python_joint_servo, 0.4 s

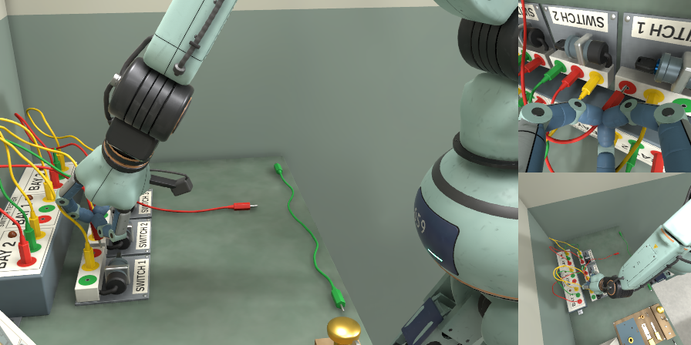R joints -13 38 101 -69 34 9, 574 7 77, 39 -42 -82, 50 84 -20, 1, tips 0 -10 133, 6 3 130, -7 6 133. Torso joints 273. Base. Camera 455 749 483, -14 -90 -42, -99 15 0
arm.servo_j([-0.223, 0.663, 1.764, -1.209, 0.595, 0.162])
arm.gripper.move(0.001)
arm.move_thumb(0.000, -0.010, 0.133)
arm.move_index(0.006, 0.003, 0.130)
arm.move_middle(-0.007, 0.006, 0.133)
torso.move(0.273)
base.move(0.000, 0.000, 0.000)

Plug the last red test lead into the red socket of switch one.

arm.servo_j([-0.215, 0.688, 1.733, -1.217, 0.585, 0.183])
arm.gripper.move(0.000)
arm.move_thumb(0.000, -0.005, 0.129)
arm.move_index(0.003, 0.002, 0.127)
arm.move_middle(0.001, 0.000, 0.127)
